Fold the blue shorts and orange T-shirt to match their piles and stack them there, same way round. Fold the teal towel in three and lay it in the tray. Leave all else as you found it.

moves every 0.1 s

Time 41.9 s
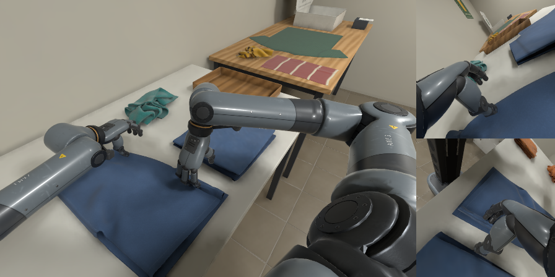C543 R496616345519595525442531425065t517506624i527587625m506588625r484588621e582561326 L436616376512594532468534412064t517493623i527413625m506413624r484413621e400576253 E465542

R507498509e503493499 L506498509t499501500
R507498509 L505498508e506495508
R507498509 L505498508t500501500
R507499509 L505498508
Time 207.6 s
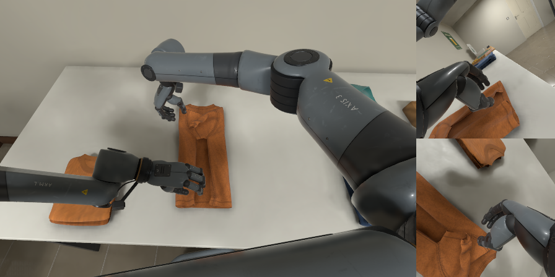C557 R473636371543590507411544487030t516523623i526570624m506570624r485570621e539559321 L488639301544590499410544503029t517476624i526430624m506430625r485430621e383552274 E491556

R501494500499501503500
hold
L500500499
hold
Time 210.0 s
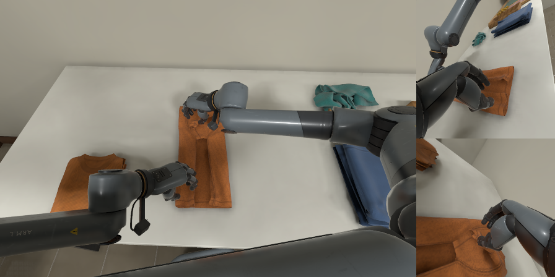C557 R489641369487598515419481556030t516523623i526570624m506570624r485570621e589576306 L483638301514599504424514437029t517476624i526430624m506430625r485430621e376568251 E491556

R502508499502506505500 L498503500497487505500
R502508499501506505500 L497505500498488505500
R502509499501505505500 L498506500498488505500
R502509499502505504500 L498506501497488505500
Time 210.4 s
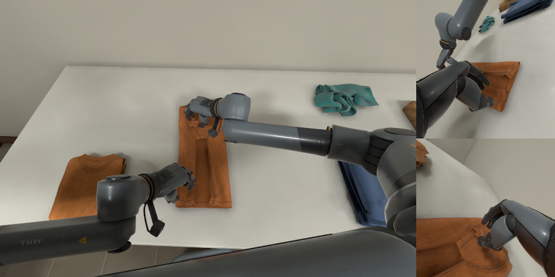C557 R489644369482597518426474562030t516523623i526570624m506570624r485570621e590585299 L481640301507600502437506423029t517476624i526430624m506430625r485430621e379575250 E491556

R501509499502505504500 L497506501497489505500
R501508499502504504500 L497506500498489504500
R501507499501504503500 L498506500498490504500
R501505499
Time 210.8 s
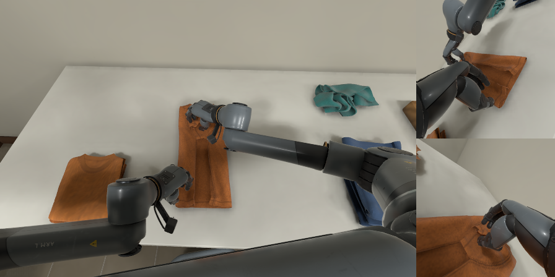C557 R490648368478595521431470566030t516523623i526570624m506570624r485570621e590593293 L480642301501600499449500414029t517476624i526430624m506430625r485430621e381581251 E491556

hold
L500500500500500500500
hold
R499500501
R498501503500500501500
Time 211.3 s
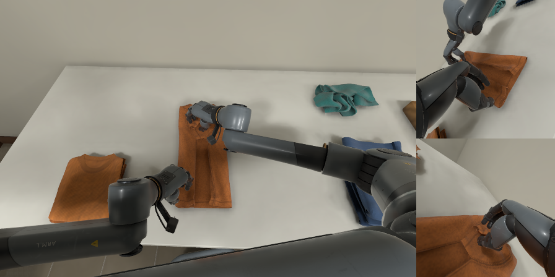C557 R489648368478595522431470566030t516523623i526570624m506570624r485570621e589593293 L480642301500600499450500414029t517476624i526430624m506430625r485430621e382581251 E491556

R496502505
R495501506
R494500506
R494500506
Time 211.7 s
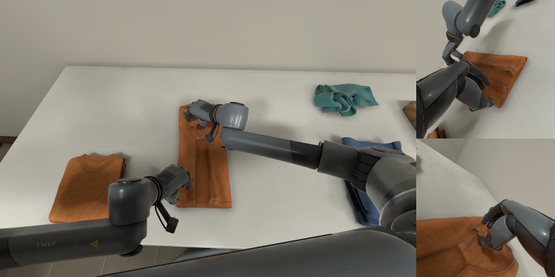C557 R487648371478595521432469566030t516523623i526570624m506570624r485570621e587594294 L480642301500600499449500414029t517476624i526430624m506430625r485430621e382581251 E491556

R493500506
R493500507
R493499507
R493498507
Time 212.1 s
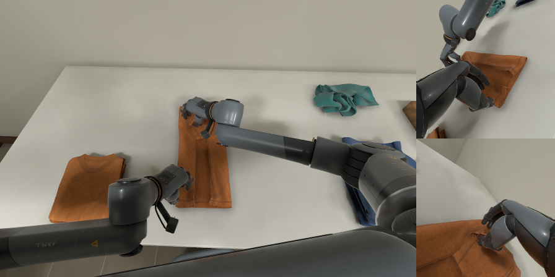C557 R484648374478595521432469566030t516523623i526570624m506570624r485570621e583594297 L480642301500600499449500414029t517476624i526430624m506430625r485430621e382581251 E491556

R493498508
R493497508
R493497508
R493497508
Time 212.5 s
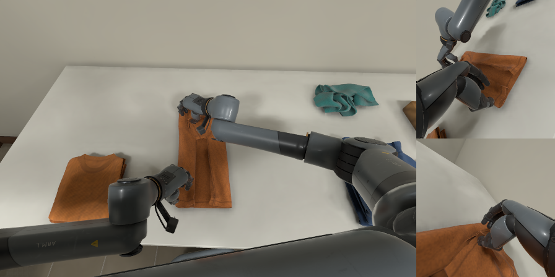C557 R481647377478595521432469566030t516523623i526570624m506570624r485570621e580593300 L480642301500600499449500414029t517476624i526430624m506430625r485430621e382581251 E491556

R493497508e492495508
R492498509e491495508
R492499510e490497507
R492499509e490498506
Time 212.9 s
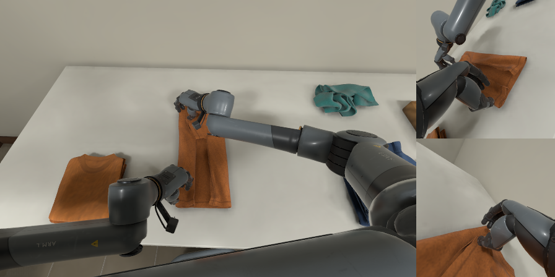C557 R478647381478595521432469566030t516523623i526570624m506570624r485570621e576591303 L480643301500600499449500414029t517476624i526430624m506430625r485430621e382581251 E491556

R493498507e492498505
R496497505e495497504
R497496503
R498495503
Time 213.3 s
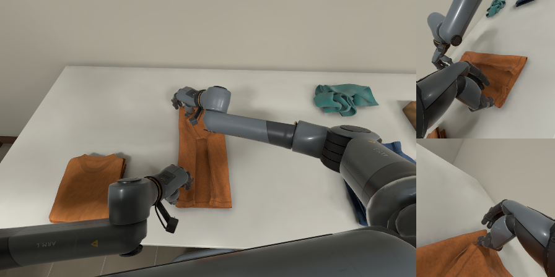C557 R476646384478595522432469566030t516523623i526570624m506570624r485570621e573590305 L480643301500600499449500414029t517476624i526430624m506430625r485430621e382581251 E491556

R499493502
R499490502
R499489501
R500489500
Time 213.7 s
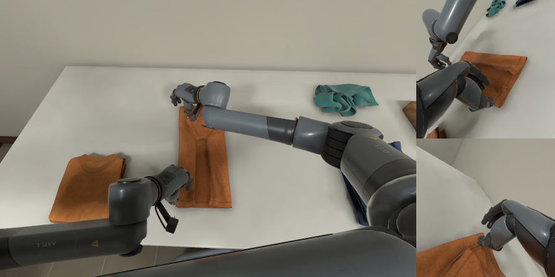C557 R475642385477595522432469566030t516523623i526570624m506570624r485570621e573588306 L480643301500600499449500414029t517476624i526430624m506430625r485430621e382581251 E491556

R500490500
R500493501
hold
hold
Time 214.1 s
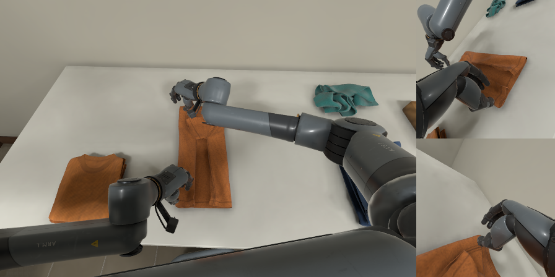C557 R475639385478595522432469566030t516523623i526570624m506570624r485570621e574586307 L480643301500600499449500414029t517476624i526430624m506430625r485430621e382581251 E491556

hold
R508497488499501500500i500501500m500501500 L500500499t500501500i500499500m500499500r500499500
R515495477498503499500t500499500r500501500 L501500499500499500500
R519495472498505498500 Li500499500m500499500
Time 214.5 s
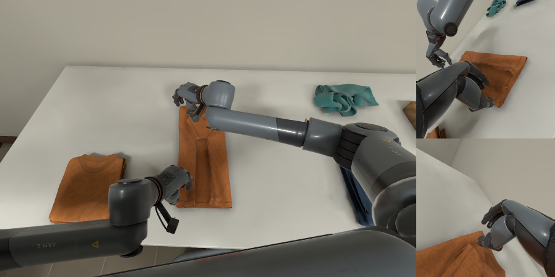C557 R479637378479596521434471569031t516523623i526571624m506571624r485571621e579587304 L480643301500600499450500413031t517477624i526430625m506430625r485429621e382581251 E491556

R520495471497505498500i500501500m500501500r500501500 L501500499500499500500t500501500i500499500m500499500r500499500
R520496470496504498500 L500500499500498500500
R519497468496504497500t500499500i500501500m500501500r500501500e523497486 L501500499t500502500i500499500m500499500r500499499
R519498466496505497500e522497485 L501500499501499500500
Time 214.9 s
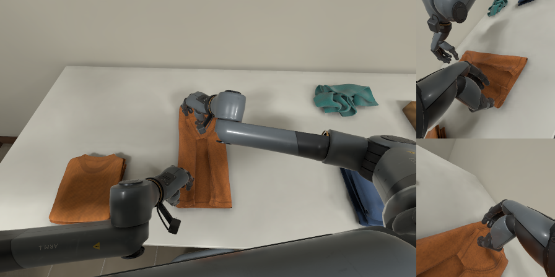C557 R487636366483597518437476574032t516522623i526571624m506572625r485572621e589588297 L481643301501600499452500412032t517478624i526429625m506429625r485428621e382582251 E491556

R519498465496506497500t500498500i500501500m500501500r500501500e521499484 L501500499i500499500m500499500r500499500
R518498463496505497500e519500483 L501500498500499501500t500501500i500499500r500499500
R518499463496505497500i500502500m500502500r500502500e518500482 L501500498500498501500t500502500i500498500m500498500r500498500
R517500462496506497500r500501500e517500481 L501500499500498500500
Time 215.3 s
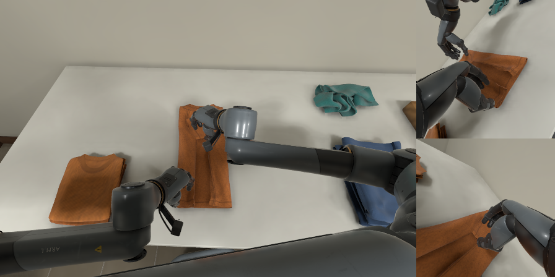C557 R496635348489599513444483581036t516521623i526573624m506573625r485573621e598588289 L481643300500600500454500411036t517480624i526427625m506427625r485427621e383584251 E491556

R516500461496506497500m500501500e515500481 L501500499t500501500
R515501459496505497500t501499500e514500481 L501500499500499500500
R514502456496505497500e514501480 L501501498
R513503454497505498500e512502477 L501501497
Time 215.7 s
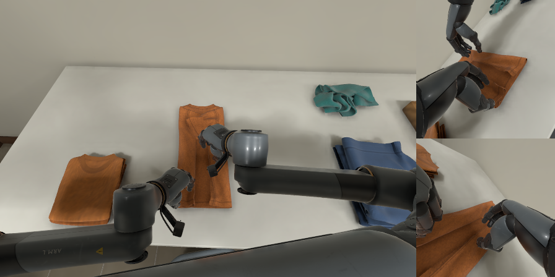C557 R503636329493599508450489586037t517520623i526574624m506574625r485574621e605588280 L481643299500600500455500411037t517480624i526426625m506426625r485426621e384584251 E491556

R513505453497504498500e511502476 L501501497
R512506454497504498500 L502501497
R511508456496504497500 L502502497
R508509461496504497500 L501503498
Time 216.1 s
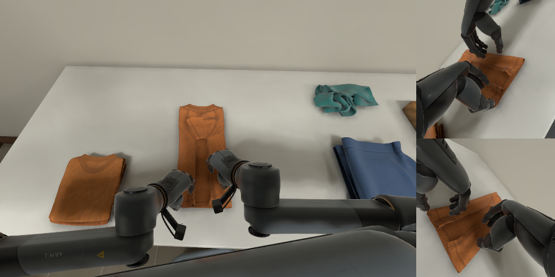C557 R508639309497600504456495590037t517520623i526574624m506574625r485574621e609590269 L482644298500600500455500411037t517480624i526426625m506426625r485426621e384585250 E491556

R506510467497504498500e499516464 L500504499
R505511474497504498500e497517463 L500504499
R505513480498503498500e498509476 L500505499
R503521486e500504487 L500512500
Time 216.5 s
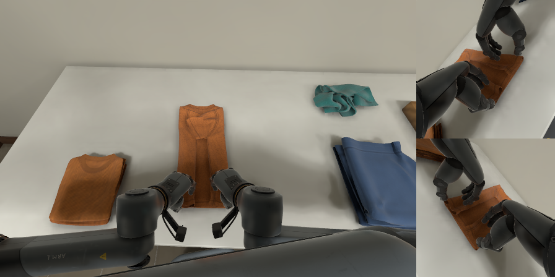C556 R510644298500600501460499592037t517520623i526574624m506574625r485574621e609595256 L482646298500600500455500411037t517480624i526426625m506426625r485426621e384586250 E491556

R502527492499501500500 L500517500
R501518496 L500512500
R500506498 L500504500
hold
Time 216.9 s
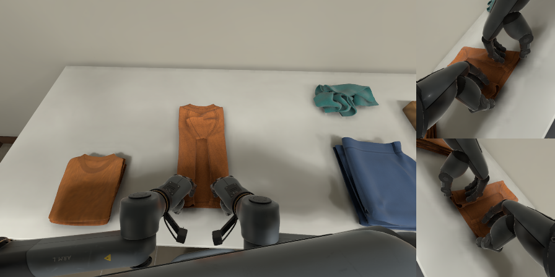C557 R511650296500600500461500592037t517520623i526574624m506574625r485574621e608596253 L482650298500600500455500411037t517480624i526426625m506426625r485426621e385588249 E491556

hold
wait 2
R500501500 L500501500
R500503500502500500500 L500504500502500499500
R500505500503500501500 L500506499
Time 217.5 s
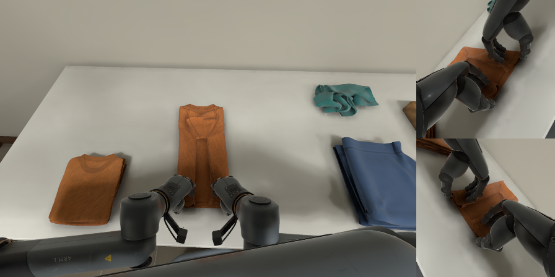C557 R511651297500600501461499592037t517520623i526574624m506574625r485574621e608596253 L482651298501600501455501411037t517480624i526426625m506426625r485426621e385588248 E491556

R500506499502500501500 L500506499503500499500
R500507500502500501500 L500506500503500498500
R500506500503500501500 L499507500502500499500
R500506500503500501500 L499507500502500499500
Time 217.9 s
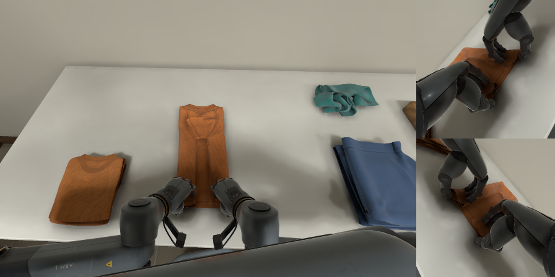C557 R511654297498600505461494592037t517520623i526574624m506574625r485574621e609596251 L482654298502600505455505411037t517480624i526426625m506426625r485426621e385589245 E491556

R500505500503500502500 L500506500503500499500
R500504500i500501500r500498500 L499505499502500499500t500498500m500501500r500503500
Rt501506500i500497500m500498500r500495500 L499504500t501490498i500504499m500503499r501506500
Rt502516497i499491499m500495499 L500504501t502483497i499509499m500505499
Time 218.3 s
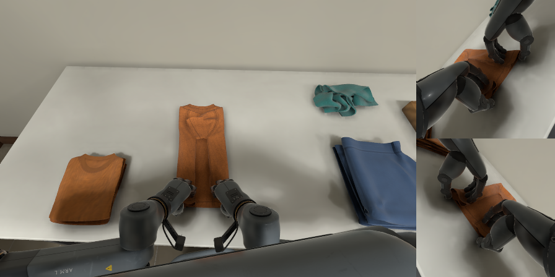C556 R510654297496600508461491592037t516520623i526574624m506574624r485573621e609596251 L482654298504600508455509411036t516479623i526426625m506427625r485428621e385590244 E491556

R500504501t503528493i499485497m500492498 L500503501t502479495i499510498m500505498
R500503501501500500500t500497501i500501500m500500501r500502500 Lt501488497m500504499r500502500
Ri501506501r500503500 L499502499t500498500i500503500m500503500r500503500
Ri501509502m500505502r500504500 L499502499t500505502i500500501m500501501r500503500
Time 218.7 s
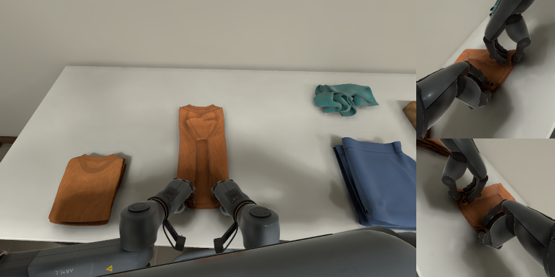C557 R510654297496600509461490591023t517530622i525568624m506569624r485571621e609596250 L483654298504600508455509411010t518461620i525435623m506433623r486433621e385590243 E491556

R501503500t499491502i501506502m500504501r500502500 L500503500t499507503i500499501r500503500
Rt499492501i500504501r500500499 Lm500501501r500503500
R501504500t499491501r500499500 Lt500504501r500503500
Rt499496501i500497500m500498500r500497500 L499504499t500503501
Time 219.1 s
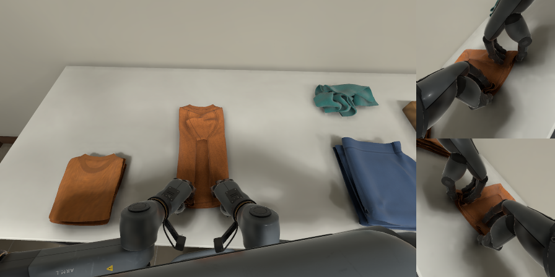C556 R510654297496600509461490592031t517526623i526574625m506573625r485572621e609596250 L483654298504600508455509411016t517467622i525436624m506434624r486437621e385590244 E491556

Rt499496501i500496499m500497499 Lt500505501i500497501m500499501r500498500
R501503499t499495501i500496499 L500504499t499507501i500496501m500497501r499494500
Ri500497499m500498500 Lt499509501i500495501m500497501r499493500
Rt500498501r500497500 L500503499t499509501m500497501
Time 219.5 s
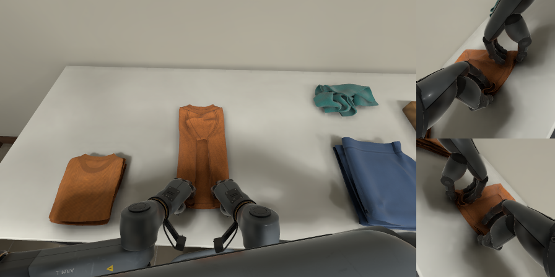C556 R510654297496600509461490592027t517526623i526570624m506570624r485569621e609596250 L483654298504600508455509411022t517471623i525433624m506433624r485432621e385590244 E491556

R501504500t500504500i500496500m500499500r500495500 Lt500509502i500496501m500497501
Rt501509498i500494499m500498499 Lm500497501
Rt501507498i500496499r500497500 L499504500t500507501i500497500
R500503501t501508498i500495499m500497499r500497500 Lt500502500i500501500m500501500r500502500
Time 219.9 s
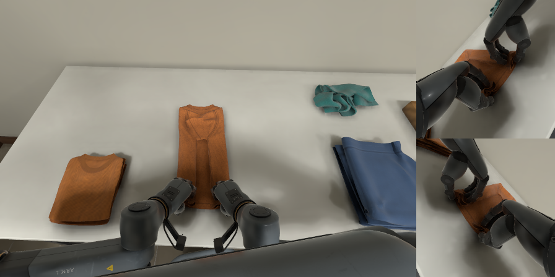C556 R510655297496600509461490592016t518533621i525565624m506567623r486564621e609596250 L483654298504600508455509411028t517474623i526430625m506430625r485430621e385590244 E491556

L499504499i500502500
R500502500m500498500 L499503499t500502501i500503500m500502500
R500503499t499499501i500499500m500499501r500499500
Rt499497501r500499500 Lt500502501
Rt499496502i500500501r500498500 L499504499i500501500m500501500
R500504500t500499500i500499500m500499500 Lt501500500i500501500r500503500
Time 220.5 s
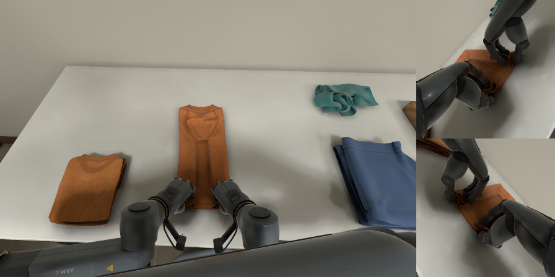C556 R510655297496599509461490591013t517534622i525563624m506565624r486562621e608596250 L483654298504600508455509411025t517474624i525433625m506432625r486432621e385590244 E491556

R500504500t500499500i500499500r500498500 Lt501492498i500505499m500502499r501506500
Rt500504499i500497499m500498500 L500504500t501484496i499509498m500504499
R500503499t501511497i499493498m500496499 L500503500t502475492i499514496m500507498
R499503499t502519493i499489496m500494498 L500503500t503472488i499517494m500509497r500502500
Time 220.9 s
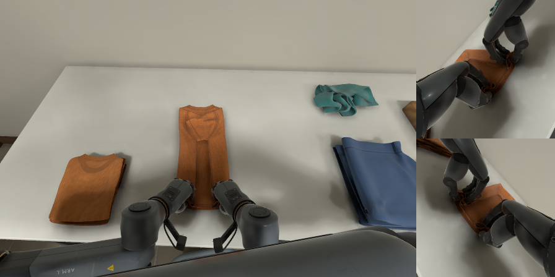C556 R510655297496599509461490591010t517536621i525562623m506564623r486560621e608596250 L483654298504600508455509411009t518463621i525438624m506436623r486438621e386590244 E491556

Rt502514495i499491498m500495499r500499500 Lt502482492m500508498r500503500
Rt501507498i500494499m500497500r500499500 Lt502488495i499510497m500505499r500503500
R501503500t500504499i500496499m500498500r500499500 L499503499t501493498i499508498m500504500r500503500
Rt500501500i500497499m500499500r500498500 Lt501498500i500506499m500503500r500503500
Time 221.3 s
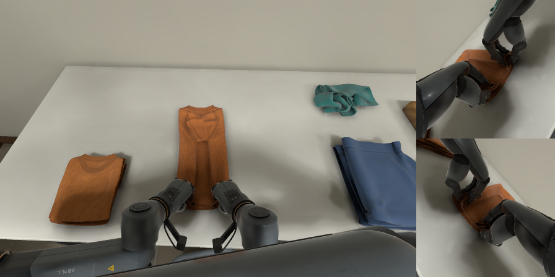C556 R510655297496599509461490591001t518542620i525558623m506560623r486558621e608597250 L483654298504600508455509411000t517456619i525441623m506439623r486441621e386590244 E491556

Rt500498501i500499500m500499501 L499504499t501502501i500504499m500502500r500503500
Rt500499501i500498500 Li500503499
R500504500 L500504499t500503501i500501500m500501500r500499500
Rt501506498i500495499m500498500r500499500 Lt499508503i500496501m500498501r500497500
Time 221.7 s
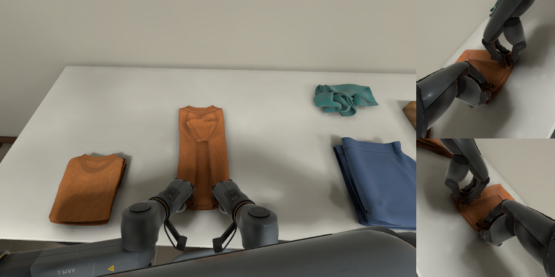C556 R509655297496599509461490591002t517540621i524558623m506560623r487557621e608597250 L483654298504600509455510411002t518460621i525442623m506440623r487443621e386591244 E491556

R500504499t502514494i499491497m500495498r500498500 L500504499t500500501i500501500m500500501r500500501
R500503499t501513495m500496499 Lt501488496i500506498m500503499r500501500
Rt501512496i499492498 Lt503480491i499511496m500505498r500502500
Rt502518492i499488496m500494498 Lt503476488i499514494m500507497r500502500
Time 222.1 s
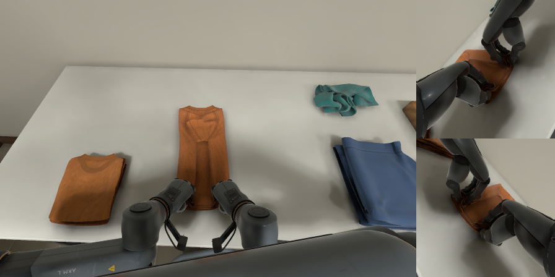C556 R509654297496599509461490591000t517541621i524557623m506559623r487555621e608597250 L484654298504600509455510411001t517459621i524443623m506441623r487443621e386591244 E491556

R500504499t503523489i499485494m500492497r500499500 L500503499t504475487i499515494m500508497
R499504499t504526487i499483493m500491497
hold
Rr500499500 L500504499t504475487i499516493m500508497
R500503500t504526486i499482492m500491496
Rr500499500 Lr500501500
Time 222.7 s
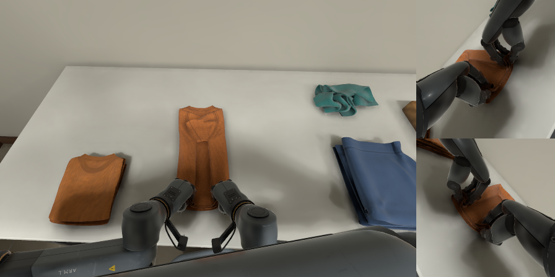C556 R509654297496599509461490591000t516542621i524557624m506558624r487553620e608597250 L484654298504600509455510411000t517457621i524443623m506441623r487445621e386591244 E491556

L500503499
Rt505526487 Lm500509497
hold
Li499517493
Rm500490496
Lt504475487
hold
Lr500501500
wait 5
R500502500 L500502500
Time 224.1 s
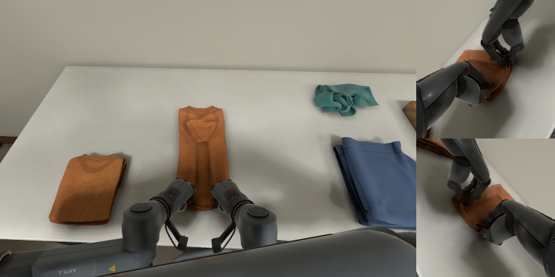C556 R509654297496600509461490591000t516543621i524557624m506558624r487553620e608597250 L484654298504600509455509411000t516455620i524443624m506442624r487447621e386591244 E491556

R500495500e499492500 L500496500e501493500
R500486500e499483500 L500487500e501484499
R500479500r500499500e500478500 L500479499m500509496e500478500
R500476499e500478501 L500475499i499517493e499478501
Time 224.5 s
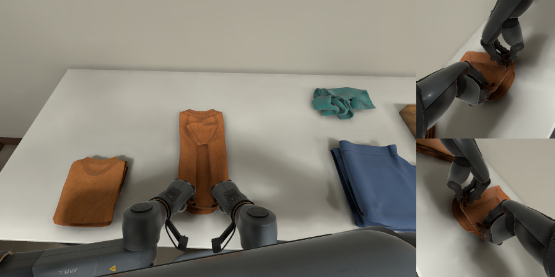C557 R509655297496600508461491592000t516543621i524557624m506558624r487553621e608597250 L484655298504600508455509411000t516455620i524443624m506442624r487447621e386591243 E491556

R500476499e500479501 L500476500e499479500
R500480500e500480500 L500480500e500480500
R500488501e499483500 L500488500m500510496e501484500
Le501492500
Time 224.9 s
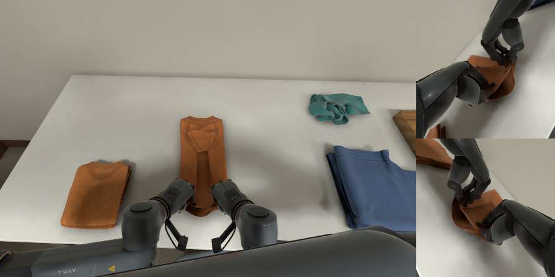C557 R509655297496600508461491592000t516543621i524557624m506558624r487552620e608597250 L484655298504600508455509411000t516455620i524444624m506442624r487447621e386591244 E491556

hold
Lt505475487i499517492
Lr500501500
hold
L500500500
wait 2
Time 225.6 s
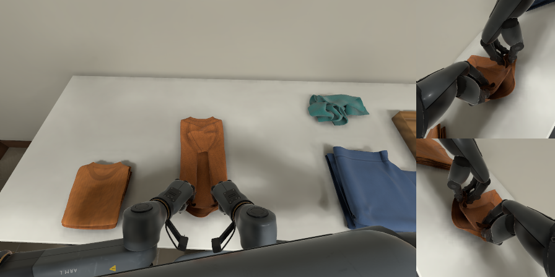C557 R509655297496600508461491592000t516543621i524557624m506558624r487552620e608597250 L484655298504600508455509411000t516455621i524444624m506442624r487448621e386591244 E491556

R500494504497500499500 L500494504497500500500
R500489509494500499500 L500488508495500501500
R500486512493500499500 L500486511493500502500
R500486512492500499500t505526486 L500487512492500502500
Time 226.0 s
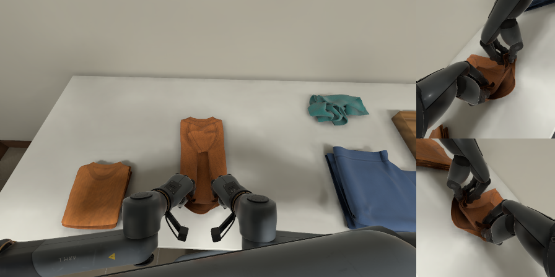C556 R509652299497600503461496592000t516543621i524557624m506558624r487552620e608597254 L484652300503600503455504411000t516455621i524444624m506442624r487448621e386589249 E491556

R500485513492500499500 L500485513492500501500
R500485514492500499500 L499485514492500501500
R499486515492500499500 L499486515492500502500
R499487517492499499500t506526487 L500487516493500502500
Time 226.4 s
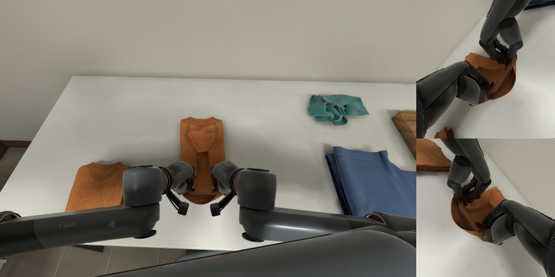C557 R509645306499599489461510592000t515543621i524556624m506558624r487552620e606596262 L483645306500599489455490411000t516455621i524443624m506442624r487448621e387585258 E491556

R500487518493499499500 L500487517494500501500
R500487519495500499500 L499487518494500500500
R499487519495500500500i498482492e496494520 L499488519495500500500e502486518
R499488520495500500500e497494520 L499488520495500500500
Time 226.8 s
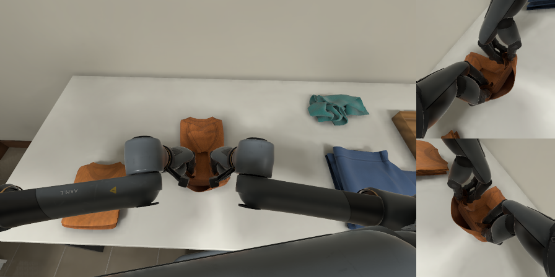C557 R509640313500598479460519590000t515543621i524557624m506558624r487552620e605595271 L483640314499598480455482412000t516455621i524443624m506442624r487448621e388580266 E491556

R500490522495500500500e495495518 L499490521495500500500
R499492522495500500500e494497516 L500492521495500500500
R499494521496500500500m500489495e494497515 L500494520496500500500
R499496520496500501500e495497514 L499495519496500500500
